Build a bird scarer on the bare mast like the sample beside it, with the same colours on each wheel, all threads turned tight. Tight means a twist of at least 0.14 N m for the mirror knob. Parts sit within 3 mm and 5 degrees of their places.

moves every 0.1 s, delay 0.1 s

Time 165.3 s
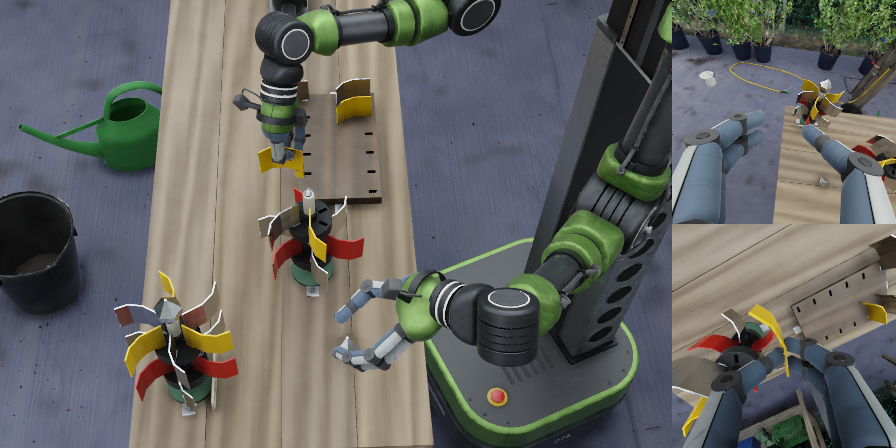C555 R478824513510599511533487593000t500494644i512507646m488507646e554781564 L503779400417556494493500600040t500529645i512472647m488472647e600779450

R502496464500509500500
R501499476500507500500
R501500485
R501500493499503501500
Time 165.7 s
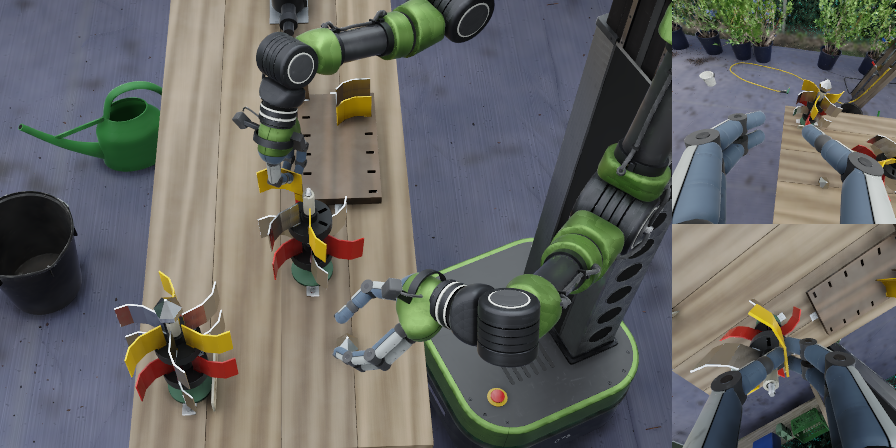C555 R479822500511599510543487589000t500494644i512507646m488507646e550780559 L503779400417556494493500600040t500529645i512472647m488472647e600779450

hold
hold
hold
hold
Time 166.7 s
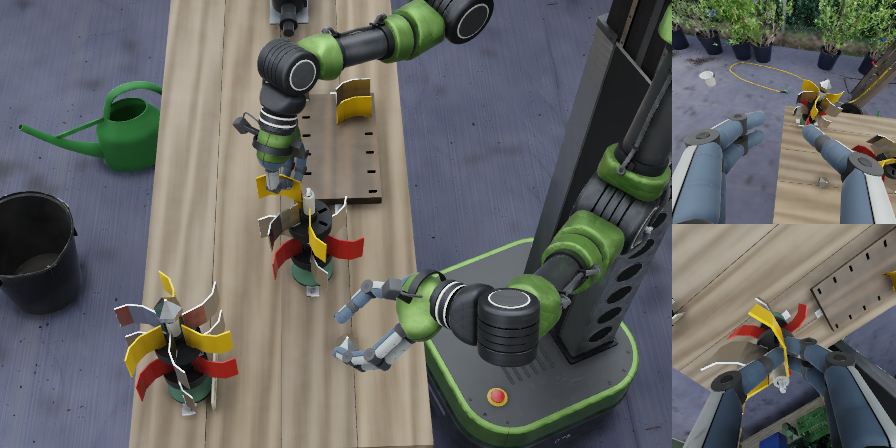C555 R478823497510599509546488588000t500494644i512507646m488507646e550779558 L503779400417556494493500600040t500529645i512472647m488472647e600779450

R500502497500501501500
R500503500
R501504501
R501505502
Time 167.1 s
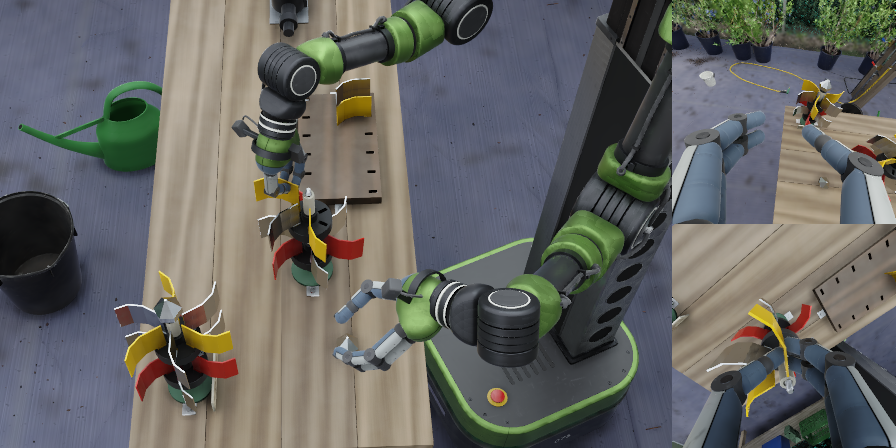C555 R478823496509599509547488587000t500494644i512507646m488507646e550779557 L503779400417556494493500600040t500529645i512472647m488472647e600779450

R501506501
R501505501
hold
hold
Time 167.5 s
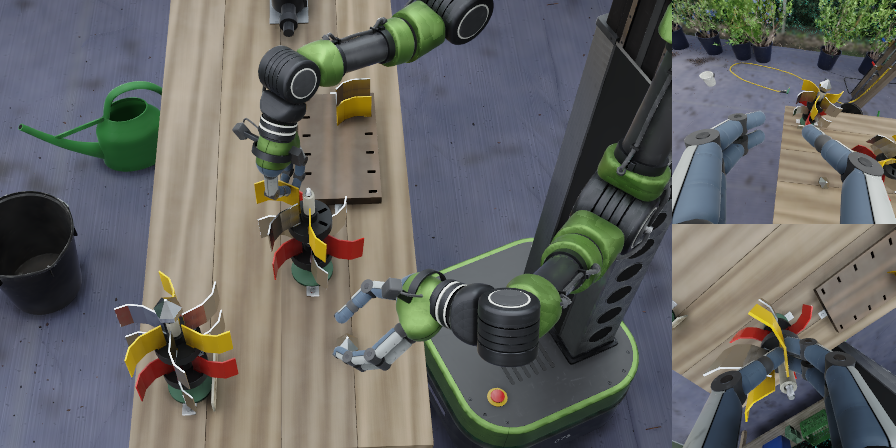C555 R478825496509599509547488587000t500494644i512507646m488507646e550779558 L503779400417556494493500600040t500529645i512472647m488472647e600779450

hold
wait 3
R500499502t500523486i500477487m500478488
hold
hold
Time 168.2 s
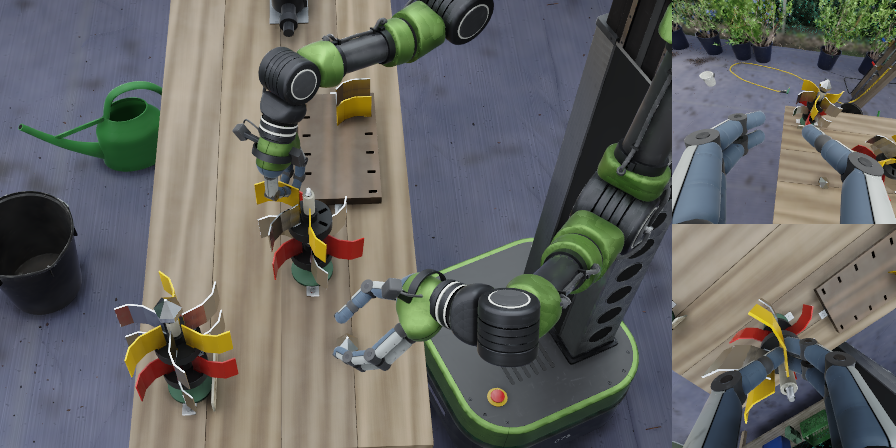C555 R478825496509599509547488587000t500494645i512507646m488507646e550779558 L503779400417556494493500600040t500529645i512472647m488472647e600779450

R501499501
hold
hold
R501504501
R501509501500499500500
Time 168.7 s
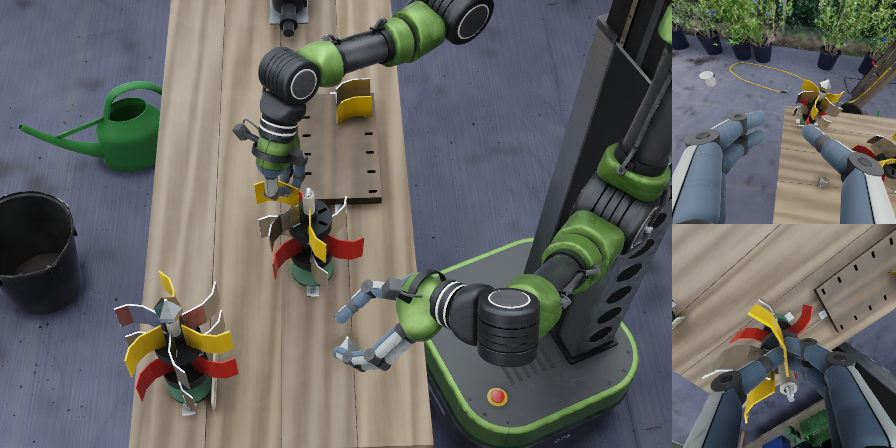C555 R478825496509599509547488587000t500494645i512507646m488507646e550779558 L503779400417556494493500600040t500529645i512472647m488472647e600779450

R500510499500492500500
R499507496500483500500
R498503491500472500500
R498501488500463500500
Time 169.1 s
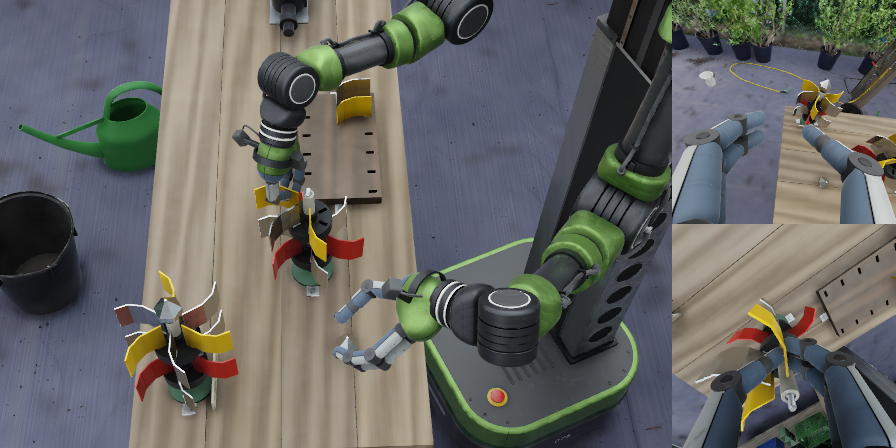C555 R478828495508599510541488590000t500494645i512507646m488507646e549779557 L503779400417556494493500600040t500529645i512472647m488472647e600779450

R499500486500457500500
R501500485499453500500
R503499485499453500500
R505499486499454500500
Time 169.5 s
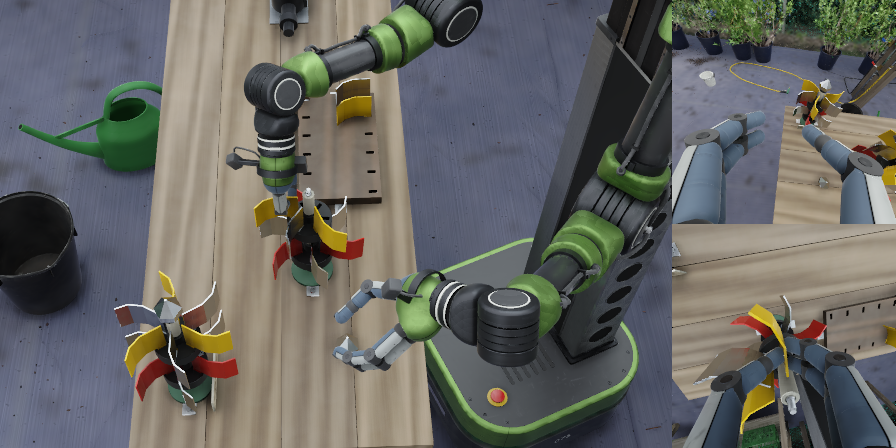C555 R477829491503599513498487599000t500494645i512507646m488507646e544776553 L503779400417556494493500600040t500529645i512472647m488472647e600779450

R506499488499460500500
R506499491499468500500
R504499495500480499500
R503499498500489499500
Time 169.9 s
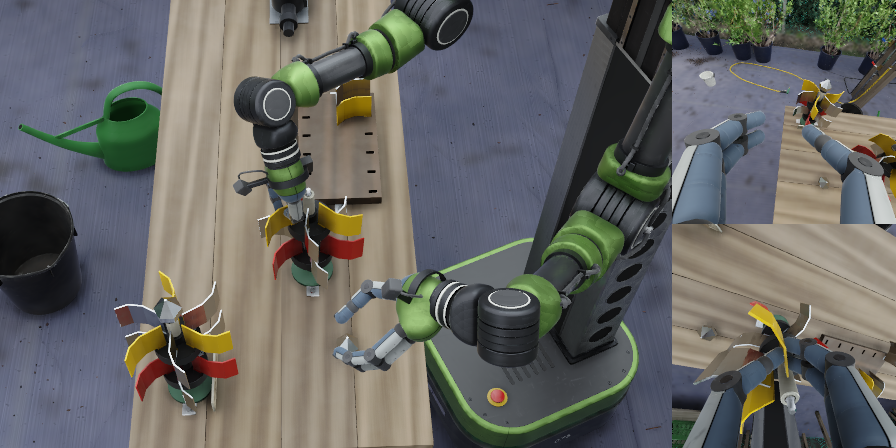C555 R478829486497599512453488588000t500494645i512507646m488507646e540774549 L503779400417556494493500600040t500529645i512472647m488472647e600779450

hold
R501499501500499500500
hold
hold
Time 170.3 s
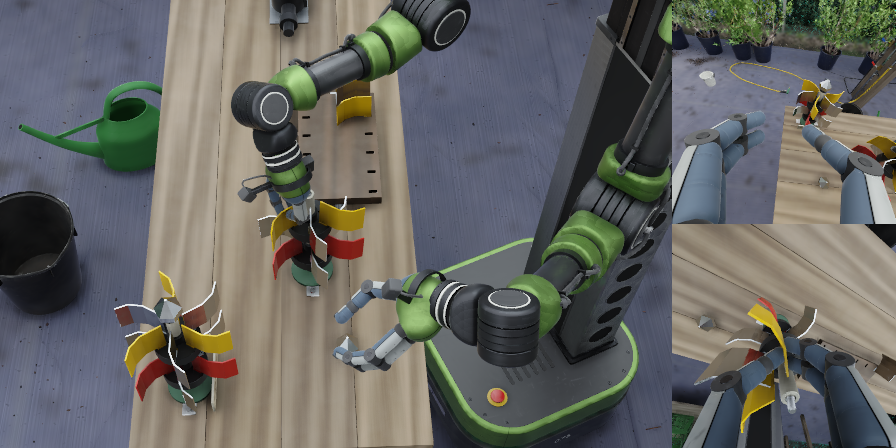C555 R479829486497599512445488583000t500494645i512507646m488507646e539773548 L503779400417556494493500600040t500529645i512472647m488472647e600779450

hold
R500500501t500513493i500487494m500487494
Rt500501500i500499500m500499500
R501497502t500499500i500501500m500501500
R501493502t500498500i500503500m500503500
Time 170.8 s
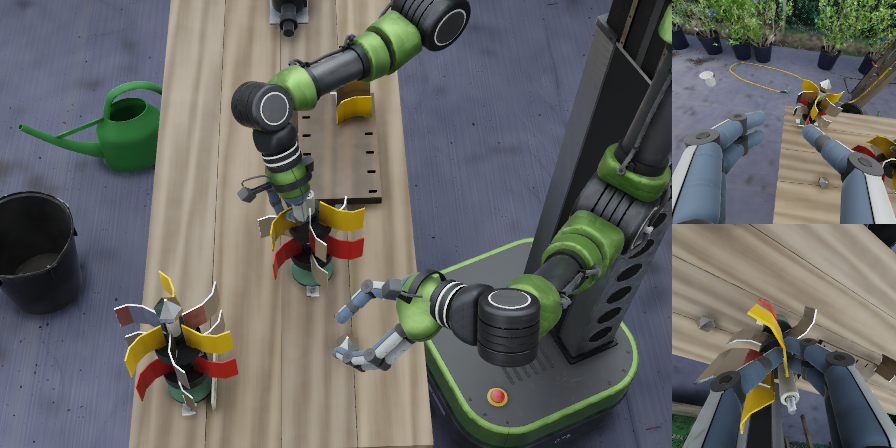C555 R478829485496599512445488583000t500492645i512508647m488508646e539773547 L503779400417556494493500600040t500529645i512472647m488472647e600779450

R501486503t500497499i500503499m500503499
R500480504500501500500t500493500i500507500m500507500
R498473512500504500500t500488500i500510500m500510500
R497470522500507500500
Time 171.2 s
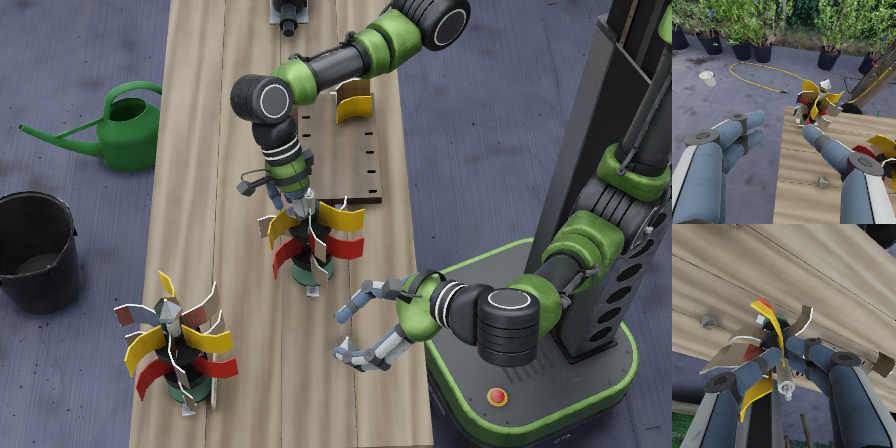C555 R478824486496599512446488583009t500487645i512513646m488513646e539773548 L503779400417556494493500600040t500529645i512472647m488472647e600779450

R495474535500511499500t500494500
R495482546500513499500
R495494553500513499500
R497504556500513499500
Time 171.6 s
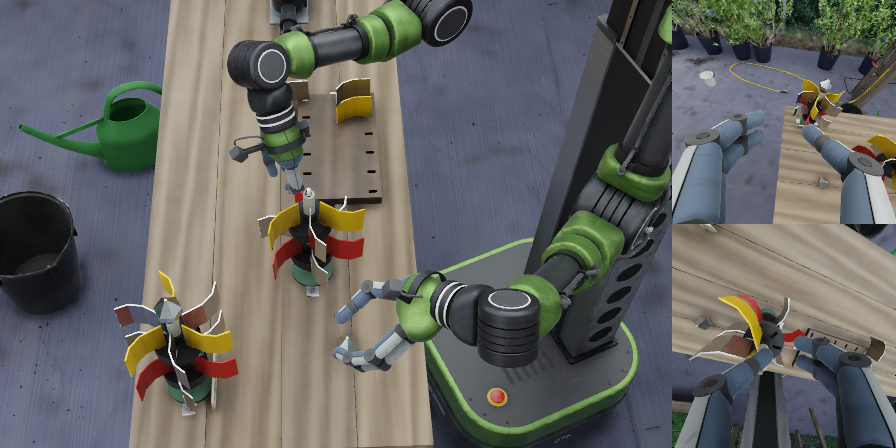C555 R477817497498599512456488589023t500479645i512520647m488520646e540775552 L503779400417556494493500600040t500529645i512472647m488472647e600779450

R498513558501512499500
R499518558501510499500
R500523559501509499500
R500525560500509500500
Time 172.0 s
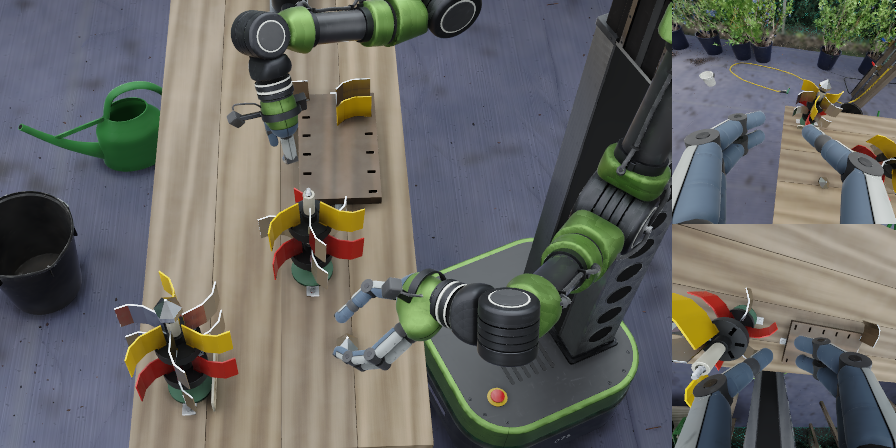C555 R476821516501599512468489594024t500479645i512520647m488520646e546779561 L503779400417556494493500600040t500529645i512472647m488472647e600779450

R501527560500508500500
R502528561500508500500
R502528560501507500500
R502528560501507500500
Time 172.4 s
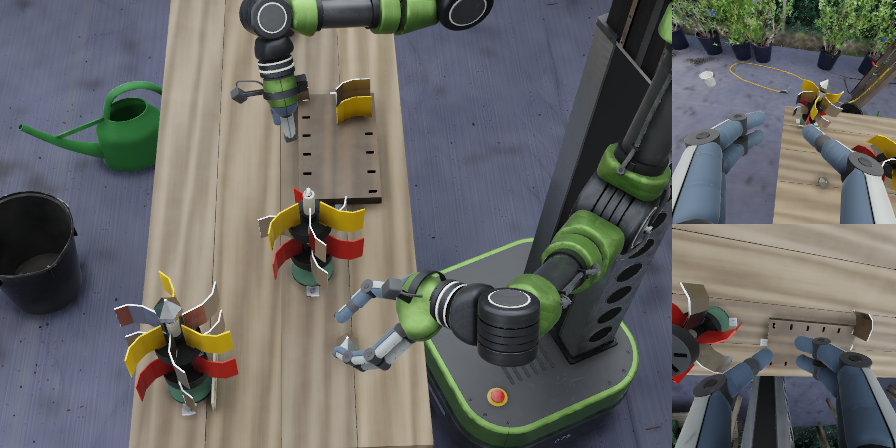C555 R476829535503599512477489597024t500479645i512520647m488520646e552781568 L503779400417556494493500600040t500529645i512472647m488472647e600779450

R503529560501506499500
R503529561501506499500
R503530561500506500500
R502529560500506500500
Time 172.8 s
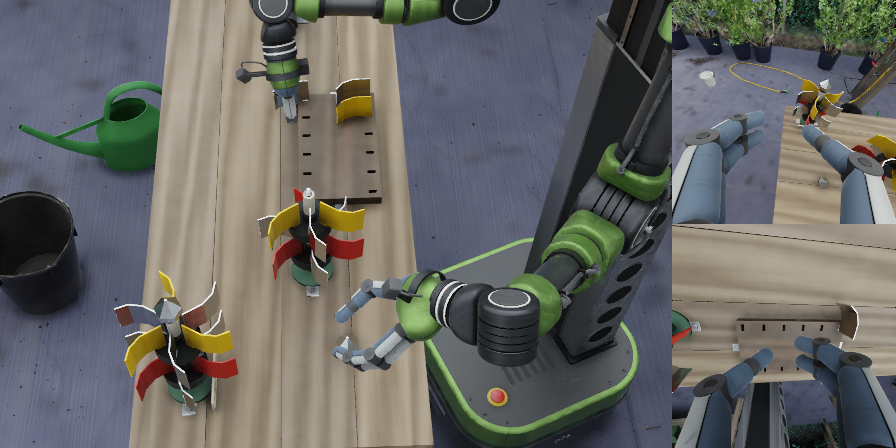C555 R477839555505599512483489598024t500479645i512520647m488520646e557782573 L503779400417556494493500600040t500529645i512472647m488472647e600779450

R503528560500505500500
R504528559501505500500
R504527559501504500500
R504526557501504500500
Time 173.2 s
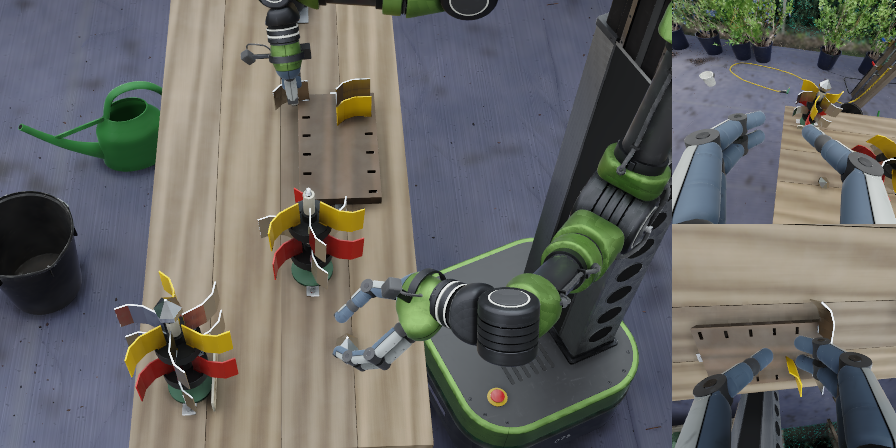C555 R477849574506599511490489599024t500479645i512520647m488520646e558782576 L503779400417556494493500600040t500529645i512472647m488472647e600779450

R503523552501504500500
R502520544501504500500
R502514533
R502510523
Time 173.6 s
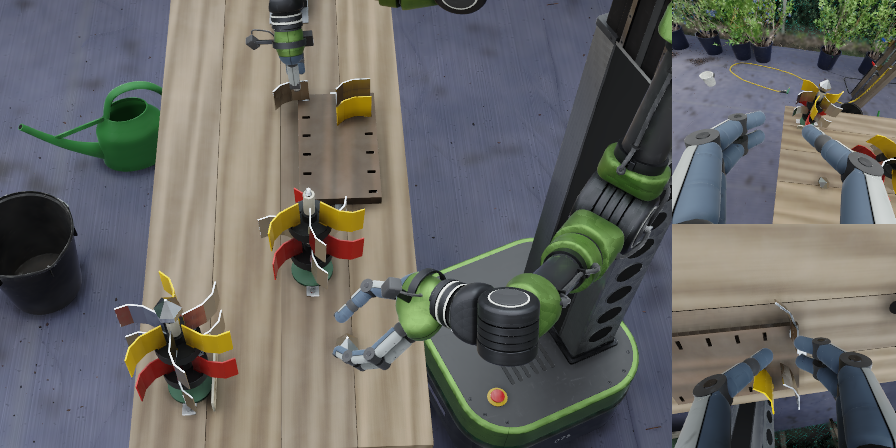C555 R478856590506599511494489599024t500479645i512520647m488520646e556782579 L503779400417556494493500600040t500529645i512472647m488472647e600779450

R502505513
hold
hold
hold
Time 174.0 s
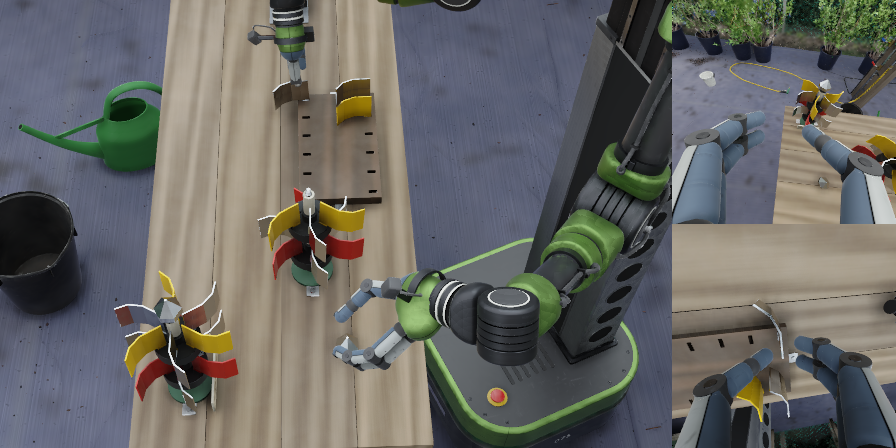C555 R478858595506599512495489599024t500479645i512520647m488520646e554782581 L503779400417556494493500600040t500529645i512472647m488472647e600779450

hold
hold
hold
R501499499
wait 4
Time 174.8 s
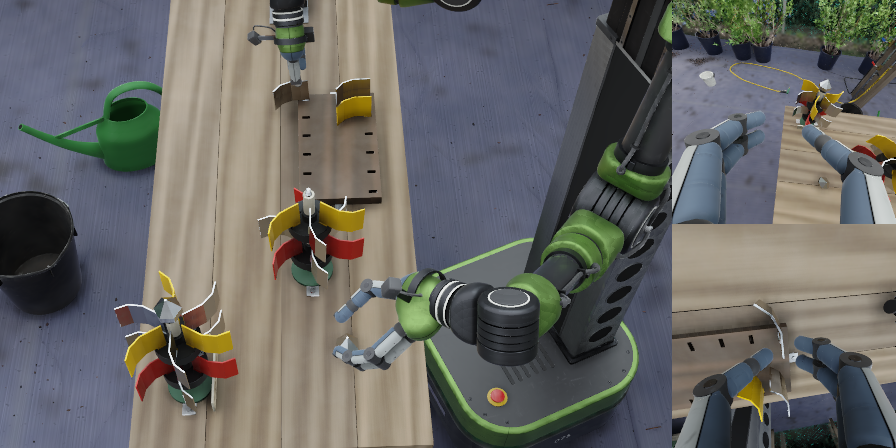C555 R478858594506599512495488599024t500479645i512520647m488520646e554782581 L503779400417556494493500600040t500529645i512472647m488472647e600779450

R500504500500501500500t500504500i500495500m500496500
R500508500
R500514500499502500500i500495500m500496500
R500518500t500504500i500495500m500496500
R501518500t500504500i500495500m500496500
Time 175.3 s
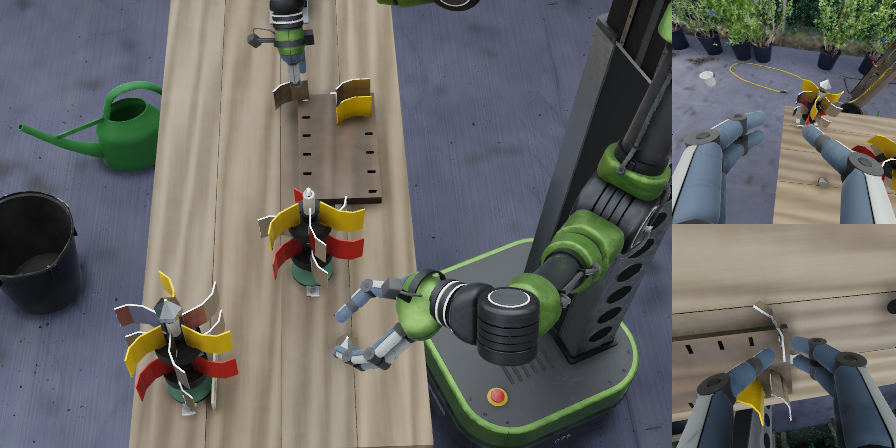C555 R478860594507599512496488599016t500483645i512515647m488516646e554781581 L503779400417556494493500600040t500529645i512472647m488472647e600779450

R501515500i500495500m500496500
R501509500t500504501i500495500m500496501
Rt500504501i500495500m500496501
R501501500t500504500i500495500m500495500
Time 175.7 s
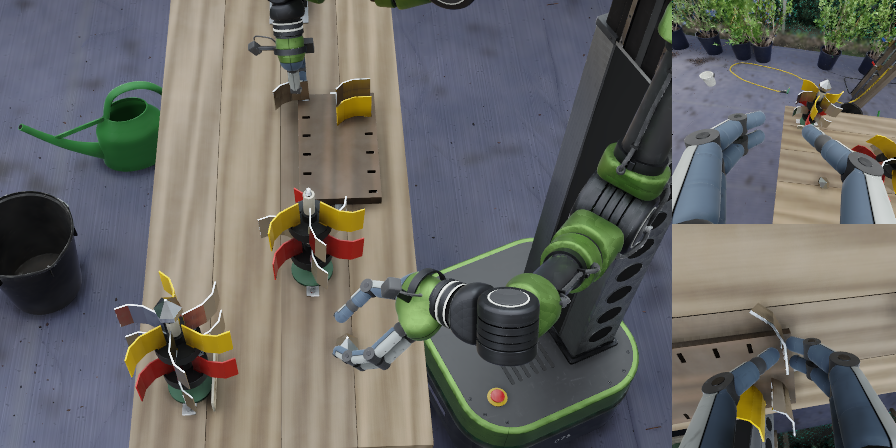C555 R478866594507599511496489599007t500487645i512510647m488512647e552781581 L503779400417556494493500600040t500529645i512472647m488472647e600779450

Rt500506500i500495500m500494500
Rt500505498i500496498m500496498
Rt500514493i500488494m500489495
R501498500t500523486i500481489m500482490
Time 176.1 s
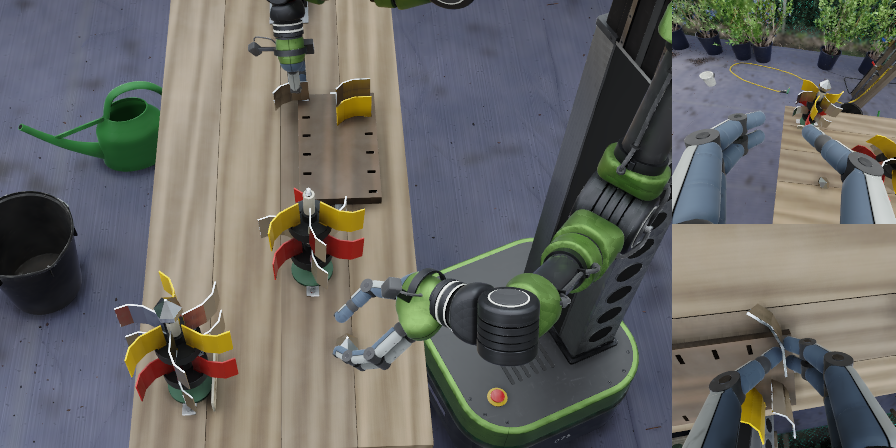C555 R478866594507599511496489599000t500491646i512507647m488508647e552781582 L503779400417556494493500600040t500529645i512472647m488472647e600779450

R501495500t500525484i500478488m500480489
R501489500i500478488m500479489
R501482500
R501474496500501500500
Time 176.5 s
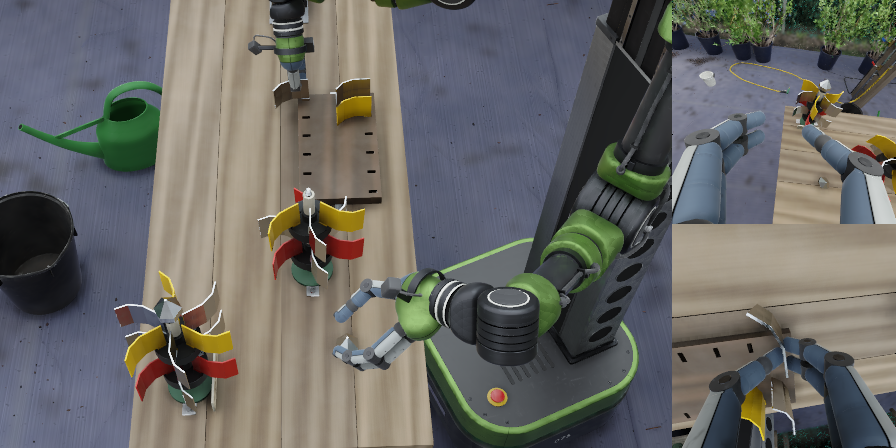C555 R478864594507599511496489599000t500493644i512506646m488507646e552781581 L503779400417556494493500600040t500529645i512472647m488472647e600779450

R501467490500503500500
R501462480500506500500
R501459469501509500500
R501460459501510500500
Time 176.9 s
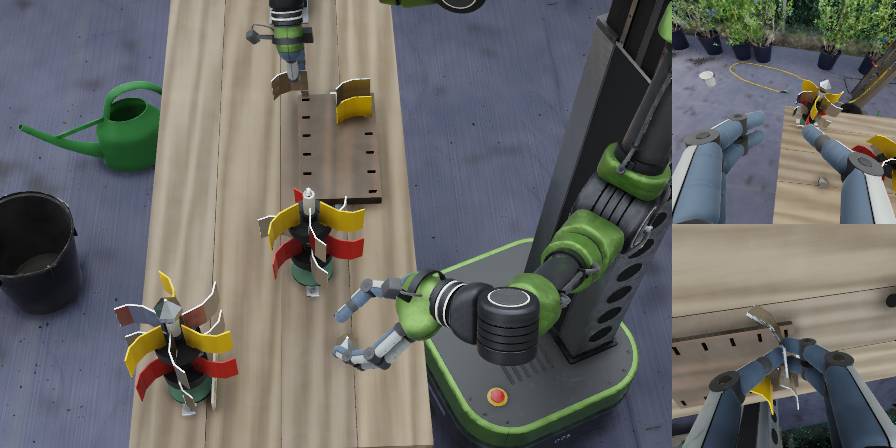C555 R478854590507599511500489599000t500493644i512506646m488507646e556782580 L503779400417556494493500600040t500529645i512472647m488472647e600779450

R501462451500510501500
R502465446500510501500
R502468443500509501500
R502471442500508500500
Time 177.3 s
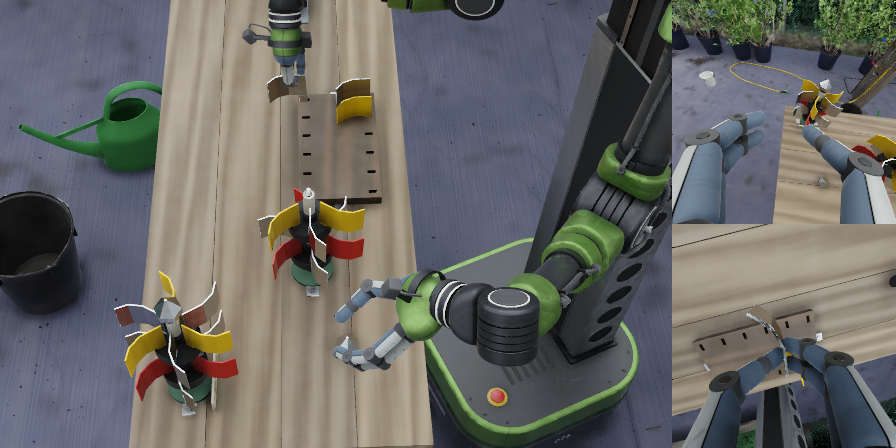C555 R478842574508599511512488599000t500493644i512506646m488507646e561783576 L503779400417556494493500600040t500529645i512472647m488472647e600779450

R501473443499508500500
R501475442499508500500
R501477441499508500500
R501479440500508500500
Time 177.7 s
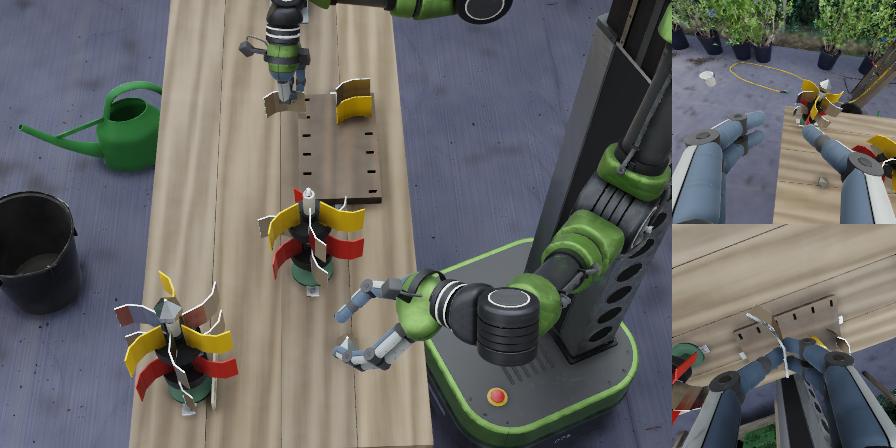C555 R478833555509599511521487597000t500493644i512506646m488507646e563783574 L503779400417556494493500600040t500529645i512472647m488472647e600779450

R501480440500507501500
R502481440500507501500
R502483440499508501500
R502485440499508500500
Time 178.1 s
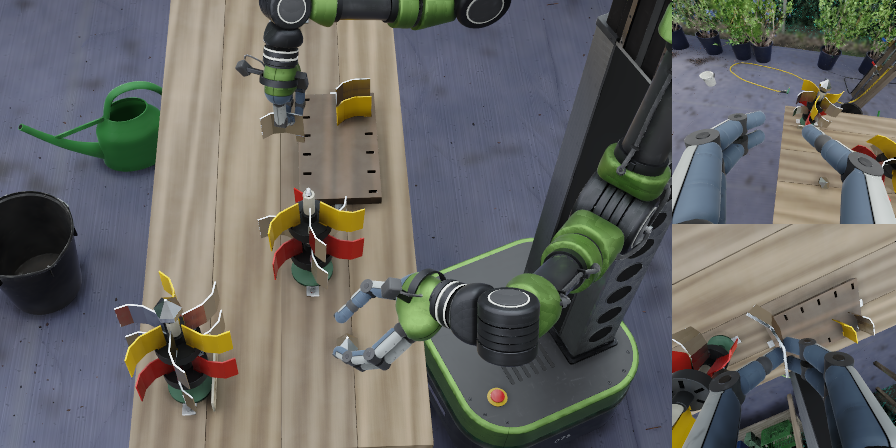C555 R478827536509599511529487595000t500493644i512506646m488507646e561783571 L503779400417556494493500600040t500529645i512472647m488472647e600779450

R501486439499508500500
R502489438500508500500
R502491439500509501500
R503494444500509501500
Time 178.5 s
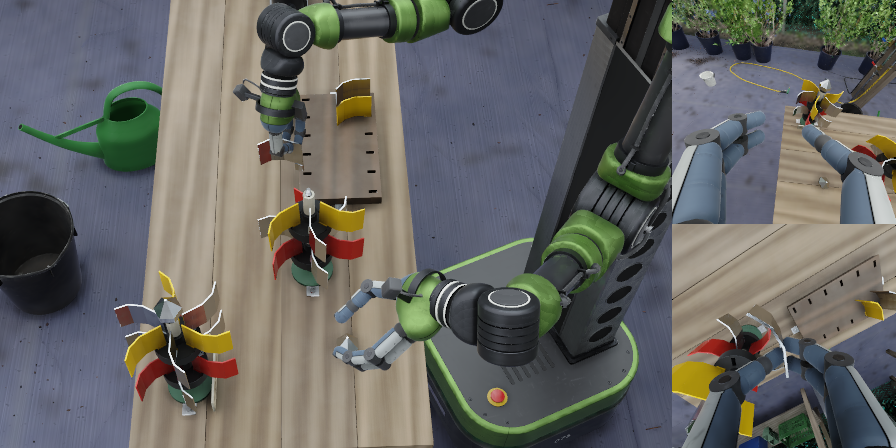C555 R478823515510599510537487592000t500493644i512506646m488507646e556782566 L503779400417556494493500600040t500529645i512472647m488472647e600779450

R503497452499508501500
R502499464499506500500
R502500477499504500500
R501500487t500523487i500477488
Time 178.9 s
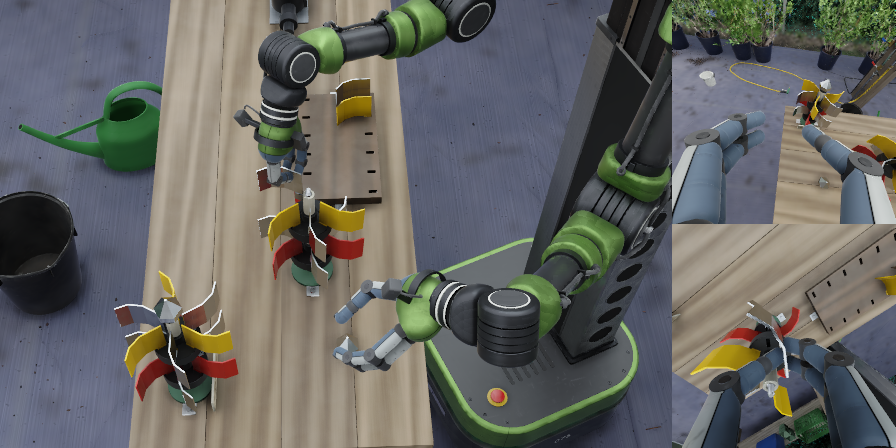C555 R479822500510599509545487588000t500493644i512506646m488507646e551780560 L503779400417556494493500600040t500529645i512472647m488472647e600779450

hold
hold
hold
hold
hold
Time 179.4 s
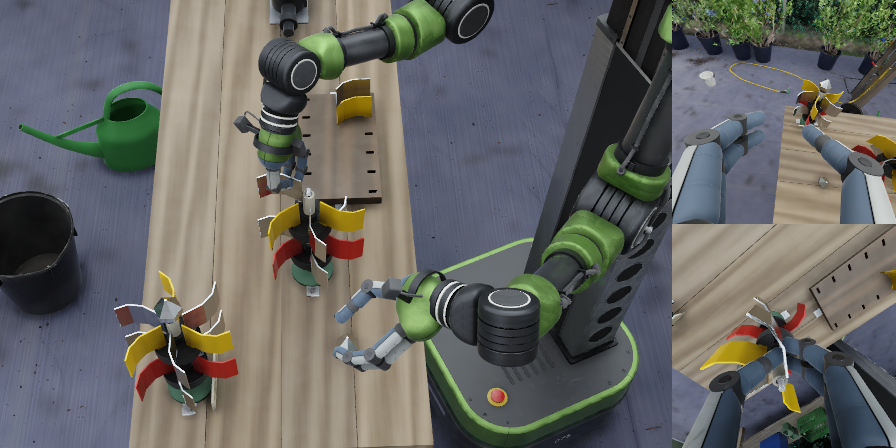C555 R479822497510599509546487588000t500493644i512506646m488507646e550779558 L503779400417556494493500600040t500529645i512472647m488472647e600779450

hold
hold
R501500503
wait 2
R500499501
R500499501
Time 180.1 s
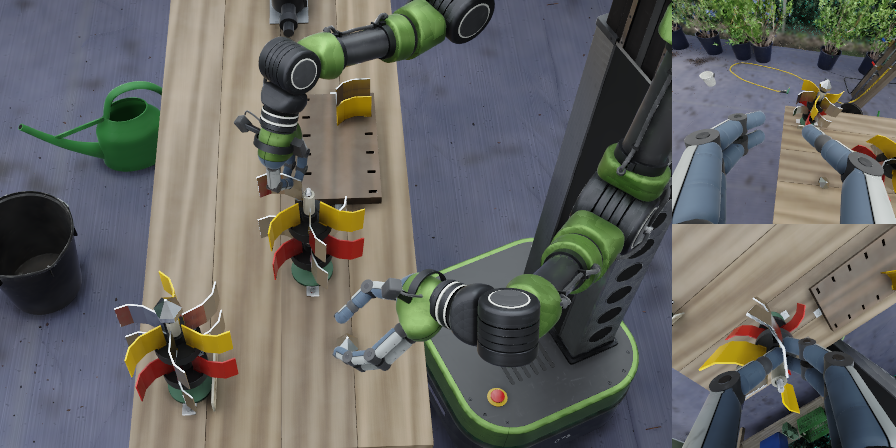C555 R479822498510599509546487588000t500493644i512506646m488507646e551780559 L503779400417556494493500600040t500529645i512472647m488472647e600779450

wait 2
R500499500500501500500
R499500498500502501500
R498501496500503502500
R498501496500503502500
